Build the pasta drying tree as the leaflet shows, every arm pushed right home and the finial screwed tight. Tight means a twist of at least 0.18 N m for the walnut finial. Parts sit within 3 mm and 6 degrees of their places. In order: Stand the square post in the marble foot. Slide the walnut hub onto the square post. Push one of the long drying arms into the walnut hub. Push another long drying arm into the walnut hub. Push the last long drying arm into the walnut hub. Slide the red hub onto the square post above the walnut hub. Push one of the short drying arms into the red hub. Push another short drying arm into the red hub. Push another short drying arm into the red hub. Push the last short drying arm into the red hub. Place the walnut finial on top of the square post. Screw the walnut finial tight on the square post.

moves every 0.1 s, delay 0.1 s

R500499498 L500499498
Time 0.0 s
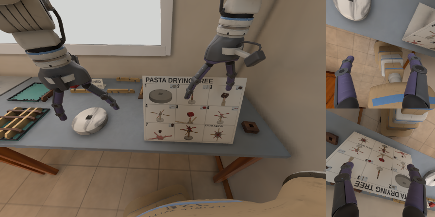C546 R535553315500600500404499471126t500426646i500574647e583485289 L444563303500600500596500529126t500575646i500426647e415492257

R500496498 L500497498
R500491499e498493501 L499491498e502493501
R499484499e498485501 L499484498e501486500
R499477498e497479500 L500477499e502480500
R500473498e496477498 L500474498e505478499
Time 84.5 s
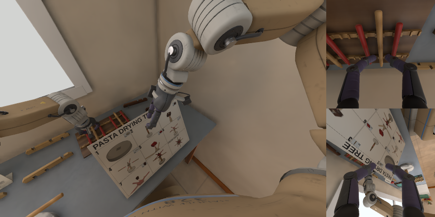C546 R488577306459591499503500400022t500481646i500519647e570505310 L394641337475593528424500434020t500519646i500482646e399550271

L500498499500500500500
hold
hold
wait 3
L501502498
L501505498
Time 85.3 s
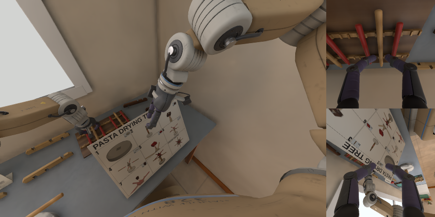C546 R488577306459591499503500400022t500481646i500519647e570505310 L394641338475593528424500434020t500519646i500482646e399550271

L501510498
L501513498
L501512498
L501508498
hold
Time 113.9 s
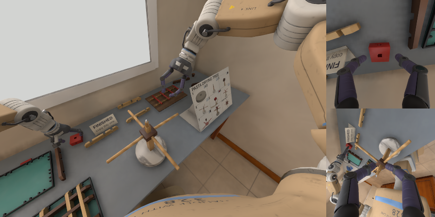C546 R505576344455585473587535466022t500481646i500519646e571508311 L371642325488597522412500452070t500544646i500457647e384545261

hold
hold
hold
L503498499
L503497499
hold
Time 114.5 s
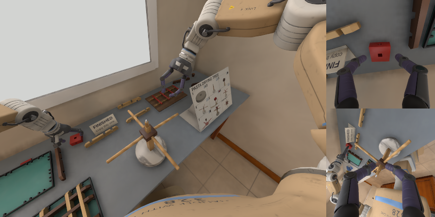C546 R505576344455585473587535466022t500481646i500519646e570508311 L371642326488597523412500452070t500544646i500457647e384545261

L502498499
hold
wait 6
L500498498
hold
hold
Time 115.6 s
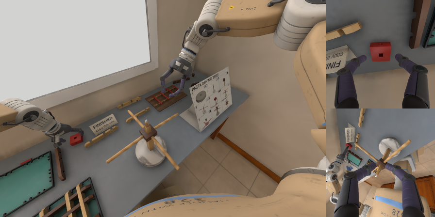C546 R505576344455585473587535466022t500481646i500519646e570508311 L371641326488597523412500452070t500544646i500457647e384545262

hold
L500502499
L500507499
L500512498
L500515498
L501513498
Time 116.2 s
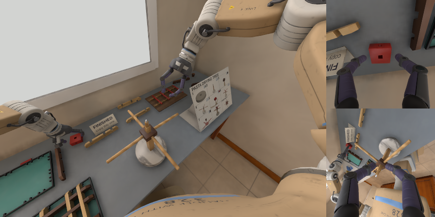C546 R505576344455585473587535466022t500481646i500519646e570508311 L371645326488597523412500452070t500544646i500457647e385548262

L501509498
L501503499
hold
hold
hold
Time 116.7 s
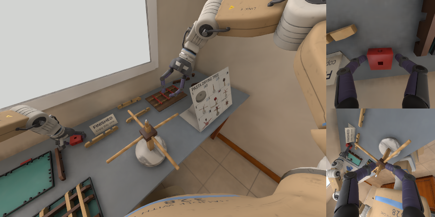C546 R505576344455585473587535466022t500481646i500519646e570508311 L371649326488597523412500452070t500544646i500457647e386551263

Lt500495500i500505500
hold
Lt500495500i500505500
Lt500495500i500505500
Lt500495500i500505500
Lt500495500i500505500
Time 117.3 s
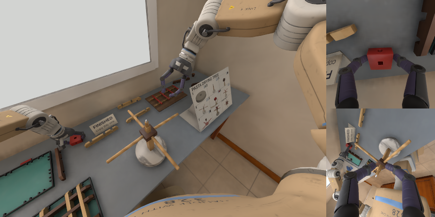C546 R505576344455585473587535466022t500481646i500519646e570508311 L371649326488597523412500452057t500537646i500463647e386551263

Lt500494499i500509499
Lt500480495i500529492
Lt500468488i500546480
Lt500464486i500550476
R503498495501500499500 L501493498t500463485i500551475
R507497488502501496500 L501485498
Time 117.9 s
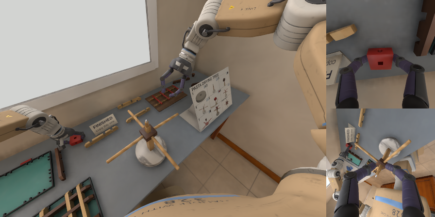C546 R505576344456585473587535466022t500481646i500519646e570508311 L371649326488597523412500452051t500533645i500466646e386551263

R512495478504501492500 L504472497500502500500t500464486
R519493466507502487500 L510458497499505500500
R524492456509502484500 L519450496497510501500
R526492451510502482500 L528449495496515501500e502463500
R526492452510503481500 L535450495495519500500e507463502
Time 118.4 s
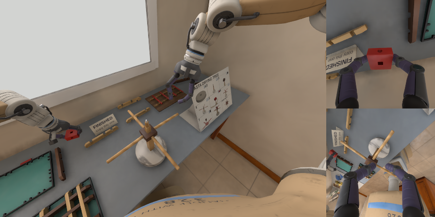C546 R514574328473595485592521466022t500481646i500519646e578499305 L376631325489597522408498462051t500533645i500466646e382539260

R526492454510503481500 L538450495495521500500e511464503
R521494463508502485500 L539451495495522500500
R515496473505502489500 L539451494495522500500
R509497483502501493500 L541450495496523500500
L541450495496523500500
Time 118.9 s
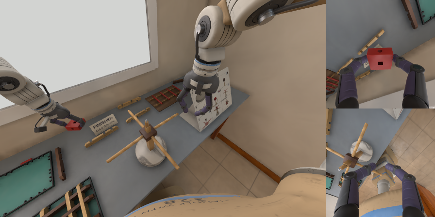C546 R525571310499600500593502464022t500481646i500519646e579488295 L396605323496598518400496500051t500533645i500466646e386520260

R502499498 L540451494496522499500
R501499499 L540450494496522499500
R501499498500500500500 L540452494497522499500
L541452494497523499500
L543459494498524498500e532475501
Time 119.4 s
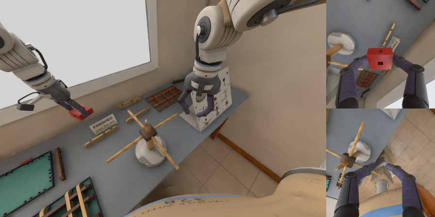C546 R525571309500600500593500464022t500481646i500519646e578487294 L417580320503599513408498540051t500533645i500466646e396505259

L547470494498527498500
L552481493498530497500
L557491492499532496500
L559498492500534496500
L560499492501535495500
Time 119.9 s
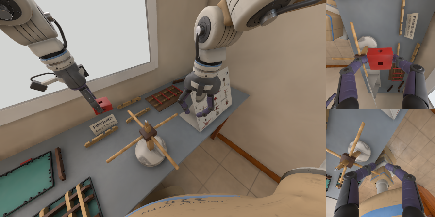C546 R525571309500600500593500464022t500481646i500519646e578487294 L444569317513599506442502581051t500533645i500466646e411496260

L560499491502534495500
L559499491503534494500
L554504492503531494500
L543511494502525495500
L529515496502517496500
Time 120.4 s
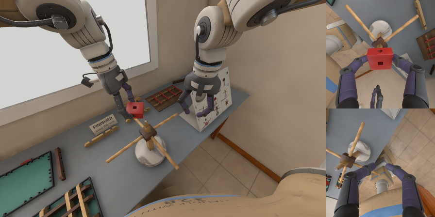C546 R525571309500600500593500464022t500481646i500519646e578487294 L474570313522597499498502600051t500533645i500466646e425496264

L514516497501509497500
L504512498
hold
L499500498
hold
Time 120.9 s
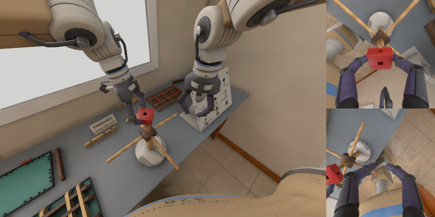C546 R525571309500600500593500464022t500481646i500519646e578487294 L480577312525597497510501599051t500533645i500466646e428501267

hold
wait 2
L497499499
hold
L498499498
hold
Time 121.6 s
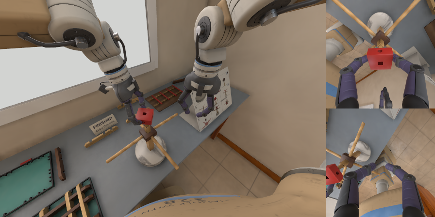C546 R525571309500600500593500464022t500481646i500519646e578487294 L480577312525597497510501599051t500533645i500466646e428501267

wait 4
L499501499500500498500
L499504499500499497500
L499508498500499497500
L500511498
L500510499
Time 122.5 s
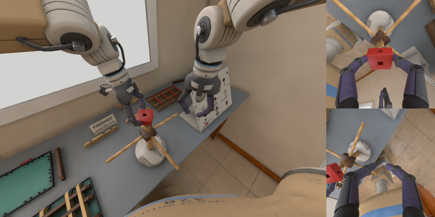C546 R525571309500600500593500464022t500481646i500519646e578487294 L480579312528596497509500600051t500533645i500466646e425502268

L499508498
L499505498
L499503498
hold
hold
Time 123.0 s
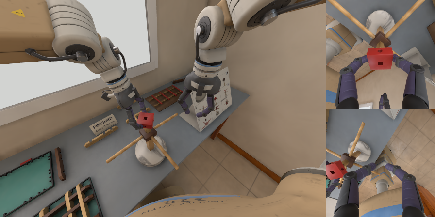C546 R525571309500600500593500464022t500481646i500519646e578487294 L480583312528596497509500600051t500533645i500466646e424505270

hold
L499503499
L499507499
L500510499
L500510498
L499508498
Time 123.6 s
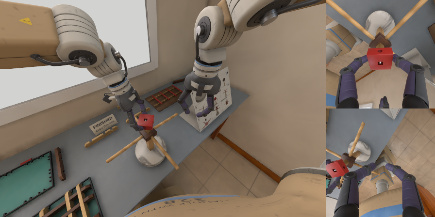C546 R525571309500600500593500464022t500481646i500519646e578487294 L480587313528596497509501600051t500533645i500466646e424507271

L499504498
hold
L500500498
hold
hold
L499499498
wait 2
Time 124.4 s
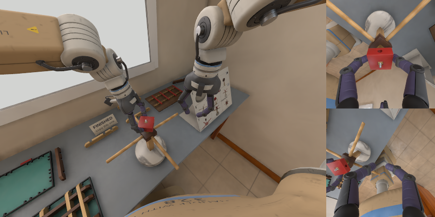C546 R525571309500600500593500464022t500481646i500519646e578487294 L480589312528596497509500600053t500534646i500465646e423508271

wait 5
Lt500474492i500539485
Lt500492499i500512498
Lt500501500i500499500
Lt500503500i500497500
Lt500505500i500496500
Lt500512500i500490500
Li500492500
Lt500506500i500495500
hold
